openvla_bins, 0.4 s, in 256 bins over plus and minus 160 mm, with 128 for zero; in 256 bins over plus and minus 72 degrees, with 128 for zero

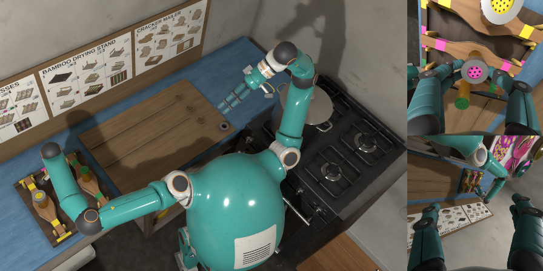R 80 -115 1247, -71 57 42, -22 38 -90, 126, tips 0 -75 146, 12 74 147, -12 74 147. L -572 189 1541, -14 56 82, -82 -53 23, 38, tips 0 29 145, 12 -26 146, -12 -27 146. Base. Camera 1600, 13 -54 -83

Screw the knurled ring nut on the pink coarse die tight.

128 128 128 128 128 128 255 128 128 128 128 128 128 128 128 128 128 130 131 116 177 203 48 128 128 128 128 128 128 128 128 128 128 128 128
